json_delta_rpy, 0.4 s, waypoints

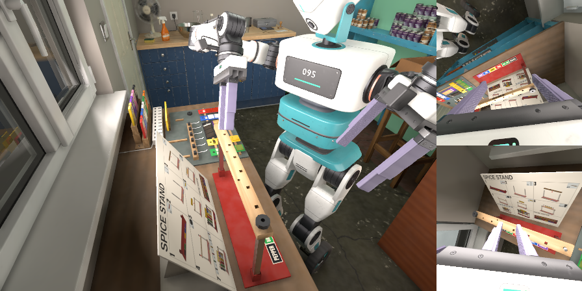R 498 3 334, 40 39 -83, -23 -84 -50, 38. L 390 292 345, 30 -29 -91, 70 71 0, 128. Base. Camera 826 418 664, -47 -65 -60, -80 60 -3

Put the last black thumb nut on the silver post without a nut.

{"right": {"position": {"x": -42.6, "y": -117.0, "z": -20.3}, "rotation": {"roll": 2.9, "pitch": 14.6, "yaw": -23.1}}, "left": {"position": {"x": 0.1, "y": 0.2, "z": -0.4}, "rotation": {"roll": 0.1, "pitch": 0.0, "yaw": 0.0}}, "base": {"forward": -0.2, "left": 0.0, "turn_left": 0.0}}
